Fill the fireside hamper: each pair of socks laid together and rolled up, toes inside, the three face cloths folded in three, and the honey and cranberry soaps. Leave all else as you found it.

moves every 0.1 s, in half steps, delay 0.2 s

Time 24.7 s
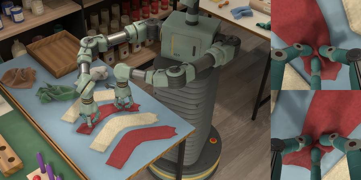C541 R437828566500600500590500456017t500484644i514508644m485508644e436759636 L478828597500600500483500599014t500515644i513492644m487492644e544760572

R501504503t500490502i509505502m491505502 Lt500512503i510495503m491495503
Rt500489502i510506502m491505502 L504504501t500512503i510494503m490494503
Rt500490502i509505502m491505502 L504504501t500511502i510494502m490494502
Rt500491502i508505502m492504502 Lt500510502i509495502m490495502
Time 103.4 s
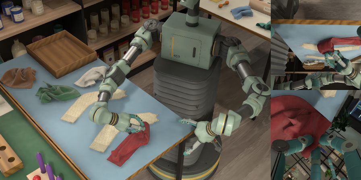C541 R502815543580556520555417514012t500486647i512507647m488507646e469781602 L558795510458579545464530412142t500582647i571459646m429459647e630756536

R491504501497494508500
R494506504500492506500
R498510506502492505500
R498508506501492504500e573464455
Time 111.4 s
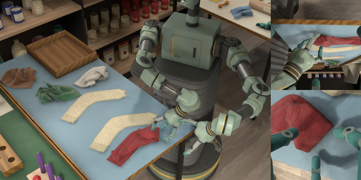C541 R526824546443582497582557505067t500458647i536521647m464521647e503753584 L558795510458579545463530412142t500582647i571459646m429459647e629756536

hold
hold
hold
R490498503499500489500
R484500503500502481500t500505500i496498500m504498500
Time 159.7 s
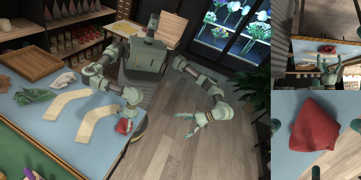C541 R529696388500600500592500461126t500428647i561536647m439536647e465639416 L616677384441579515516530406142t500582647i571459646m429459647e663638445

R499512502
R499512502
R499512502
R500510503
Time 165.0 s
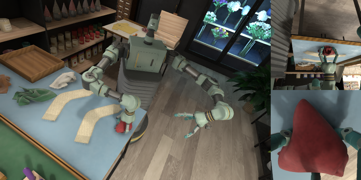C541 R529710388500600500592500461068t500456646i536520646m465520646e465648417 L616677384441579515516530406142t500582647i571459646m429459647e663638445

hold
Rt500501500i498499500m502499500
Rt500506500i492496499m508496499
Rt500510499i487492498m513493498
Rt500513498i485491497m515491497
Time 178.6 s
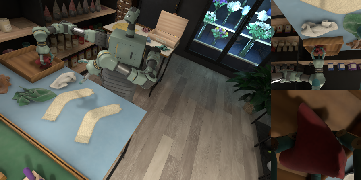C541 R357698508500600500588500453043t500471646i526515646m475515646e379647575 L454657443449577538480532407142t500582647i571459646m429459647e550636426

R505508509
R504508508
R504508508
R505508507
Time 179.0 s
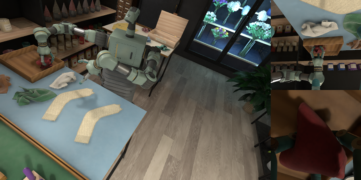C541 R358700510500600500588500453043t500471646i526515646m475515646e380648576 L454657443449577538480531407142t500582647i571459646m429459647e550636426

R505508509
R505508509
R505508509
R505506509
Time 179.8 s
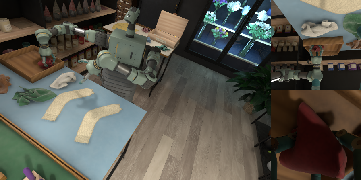C541 R358704512500600500588500453043t500471646i526515646m475515646e382649579 L454657443449577538480532407142t500582647i571459646m429459647e550636426

R505506509
R507506511502500501500
R507508511
R507508511
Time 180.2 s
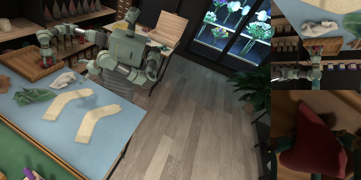C541 R359706514500600500588500453043t500471646i526515646m475515646e383650580 L454657443449577538480532407142t500582647i571459646m429459647e550636426

R505506509
hold
R502500504
hold
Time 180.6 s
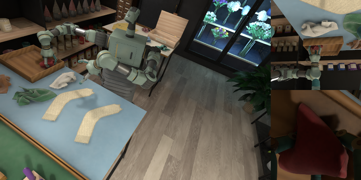C541 R360707515500600501588500453043t500471646i526515646m475515646e383650581 L454657443449577538480532407142t500582647i571459646m429459647e550636426

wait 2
Rt500495500i504502500m495503500
hold
Rm495503500
Rt500499500m498501500
Rt500495500i505503500m496502500
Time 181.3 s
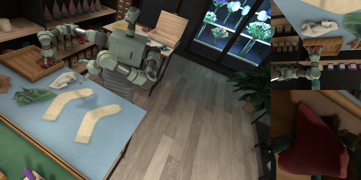C541 R360708515500600501588500453049t500467646i528516646m472516646e384650582 L454657443449577538480532407142t500582647i571459646m429459647e550636426

hold
hold
hold
Rt500495500i505503500m495503500
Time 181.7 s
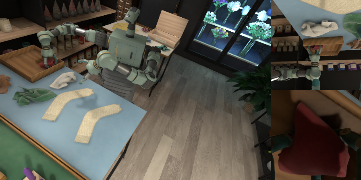C541 R360708515500600501588500453059t500462646i532519647m468519647e384650582 L454657443449577538480532407142t500582647i571459646m429459647e550636426

Rt500495500
hold
hold
Rt500494500i505503500m495503500
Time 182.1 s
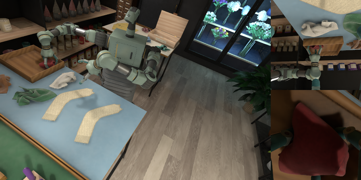C541 R360708515500600501588500453069t500457646i537521647m463521647e384650582 L454657443449577538480532407142t500582647i571459646m429459647e550636426

hold
hold
hold
Rt500494500i505503500m495503500
Rt500495500
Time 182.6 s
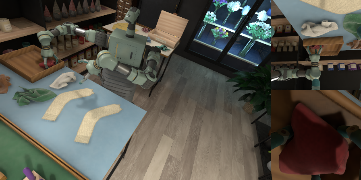C541 R360708515500600501588500453081t500451646i542524647m458524646e384650582 L454657443449577538480532407142t500582647i571459646m429459647e550636426

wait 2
Rt500497500i502501500m497502500
Ri502501500
Rm498501500
hold
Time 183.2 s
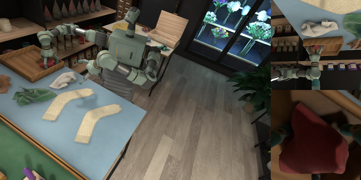C541 R360708515500600501588500453093t500445646i547527647m453527647e384650582 L454657443449577538480532407142t500582647i571459646m429459647e550636426

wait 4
R502486501
R503474500e498500499
R501464498497502500500
R501464498
R500466500
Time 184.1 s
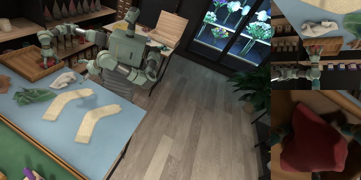C541 R360706515500600501588500453095t500444646i548528647m452528647e384650582 L454657443449577538480532407142t500582647i571459646m429459647e550636426

R501468498
R501470498
R501470498
R502470501
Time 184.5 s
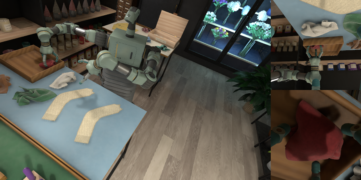C541 R360700515500600499588500452095t500444646i548528647m452528647e383649581 L454657443449577538480531407142t500582647i571459646m429459647e550636426

R502468501
R502470501
R503472500
R503480500
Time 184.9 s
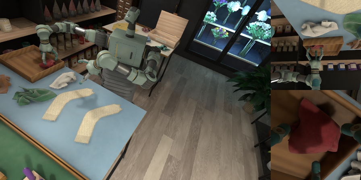C541 R359695514500600499588500452095t500444646i548528647m452528647e383647581 L454657443449577538480532407142t500582647i571459646m429459647e550636426

hold
hold
hold
R493472505500490500500
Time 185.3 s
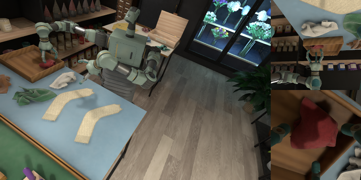C541 R359692514500600499588500452095t500444646i548528647m452528647e382645580 L454657443449577538480532407142t500582647i571459646m429459647e550636426

R488448508500482500500e494476492
R481428510500476500500e492472488
R483428512500476500500e492470488
R481428510500476500500
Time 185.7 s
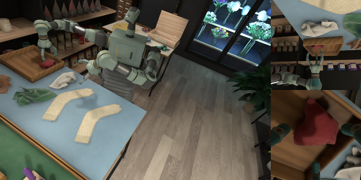C541 R358687515500600499591500458096t500444646i548528647m452528647e382643580 L454657443449577538480531407142t500582647i571459646m429459647e550636426

R483430512502476501500
R482428509502476501500e496446489
R484432510502478501500e498448490
R489452507500484500500e498462490
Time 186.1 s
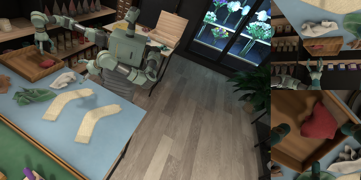C541 R354674517500600500596500472096t500444646i548528647m452528647e381637579 L454657443449577538480532407142t500582647i571459646m429459647e550636426

hold
hold
hold
hold
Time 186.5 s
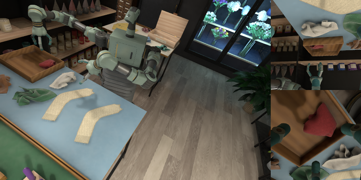C541 R352667518500600500598500481096t500444646i548528647m452528647e381630578 L454657443449577538480532407142t500582647i571459646m429459647e550636426

hold
hold
R503498503
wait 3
R519500471500488500500t500509500i493496500m507496500 L503508505495500493500t500492500i492505501m507504500
R531504440500474500500t500513500i489494500m510494500 L504518508492500488500t500488500i489507501m510506500
R540508417500462500500t500512500m510494500 L503526513488500483500t500489500i489506500m510506500
R540508414500460500500t500511500i490494500m510494500 L503526513488500483500t500492499i491505499m509505499
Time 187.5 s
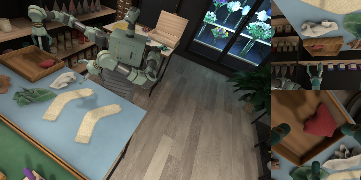C541 R352667517500600500598500482093t500446646i547527647m453527647e381630578 L454657443449578537480531407142t500580647i569460647m431460647e550636426

R542508415500462500500t500511500i490494500m510494500 L503526515486500483500t500494500i491505500m509505500
R543508416500462500500t500512500i490494500m510494500 L506526515486500483500t500495500i490506500m510506500
R543508416500462500500t500511500i490494500m511494500 L506526515486500483500t500494500i490506500m510506500
R543508416500462500500t500507498i490494497m510495497 L505526512488500483500t500493500i490506500m510506500
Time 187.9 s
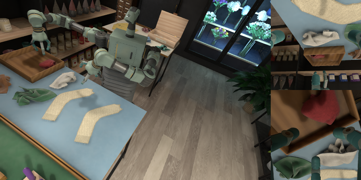C541 R359669501500600501600500506063t500461647i534520647m465520647e376631566 L454663445458585531483526405114t500566647i556468647m444468647e546632427

R543508414498462499500t500502500i498499500m502499500 L503526513488500483500t500492500i490506500m510506500
R542508415497462500500t500506499i493496498m507496498 L504528514488500483500t500492500i490506500m510506500
R542508415497462500500t500515495i483490493m517490493 L504528514486500483500t500492500i490506500m510506500
R543506416499462502500t500502499i496498499m504498499 L504526514486500483500t500491500i489506500m510506500
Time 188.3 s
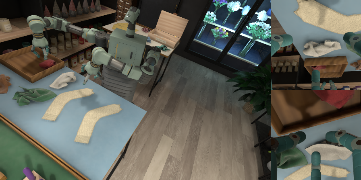C541 R367671485500600501596500530039t500472646i524514645m476514645e372633552 L455668447468592524486520403090t500558647i544475647m456475647e543629429

R543506416500462500500t500494502i506503503m495503503 L504526514486500483500t500491500i489506500m511506500
R543508416500462500500 L504526514487500481500t500489500i489506500m511506500
R542508415500462500500e506508409 L504526514487500481500t500488500i495503500m505503500e477490512
R542508415500462500500e509500411 L504526514488500483500t500488500i496502500m505503500e460496517
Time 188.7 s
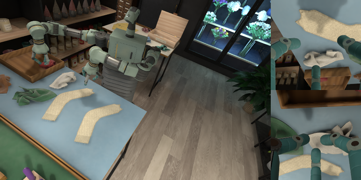C541 R374673470500600500586500552027t500477645i518510644m482510644e370637536 L455674449478596516487513402065t500548647i531482647m467481647e538625431

R542506415500462500500e513498412 L504528514487500484500t500487500
R543508416499462502500e515498413 L504528514486500483500t500493498i489506496m511506496
R543506416497462500500e519494414 L504526514486500483500t500497500i499501500m501501500
R542508418497462500500e522494417 L503526513488500483500t500498500
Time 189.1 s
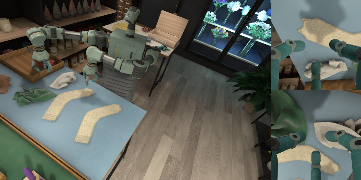C541 R381675454500600501571499571039t500472647i524514647m477514647e371638520 L456679451489599508488507401044t500533647i525485647m475485647e532624433

R543516424498462499500 L502526510492500488500
R542526431500460500500 L503524505
R542530434500460500500 L503522503i501499500m499499500
R542530436499460502500 L504522501
